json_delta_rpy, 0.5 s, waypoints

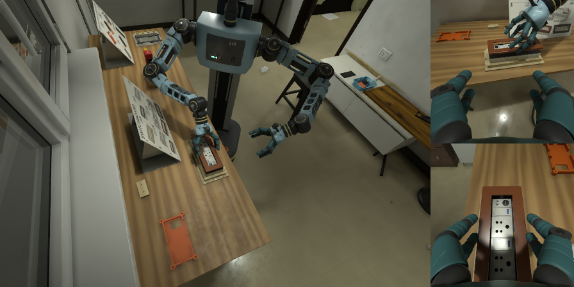R 574 39 95, 54 38 -75, 58 -82 0, 79, tips 19 -48 131, 19 48 131, -19 50 131, -19 -50 131. L 516 262 151, 36 -76 -54, -91 -42 0, 99, tips 19 58 131, 19 -58 131, -19 -58 131, -19 58 131. Base. Camera 1121 127 933, -58 -6 -81, -22 97 9

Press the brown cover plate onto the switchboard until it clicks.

{"right": {"position": {"x": -0.6, "y": -0.6, "z": -15.7}, "rotation": {"roll": 0.3, "pitch": 0.4, "yaw": 0.0}, "thumb": {"thumb_x": 0.0, "thumb_y": -0.1, "thumb_z": 0.0}, "index": {"index_x": 0.0, "index_y": 0.2, "index_z": -0.2}, "middle": {"middle_x": 0.0, "middle_y": -44.0, "middle_z": -6.1}, "ring": {"ring_x": 0.0, "ring_y": 43.5, "ring_z": -6.1}}, "left": {"position": {"x": 0.1, "y": 0.1, "z": -0.1}, "rotation": {"roll": 0.1, "pitch": -0.1, "yaw": 0.0}, "thumb": {"thumb_x": 0.0, "thumb_y": 0.1, "thumb_z": 0.0}, "index": {"index_x": 0.0, "index_y": -0.1, "index_z": 0.3}, "middle": {"middle_x": 0.0, "middle_y": -0.7, "middle_z": -0.2}, "ring": {"ring_x": 0.0, "ring_y": 0.8, "ring_z": 0.0}}, "base": {"forward": -0.1, "left": 0.0, "turn_left": 0.0}}
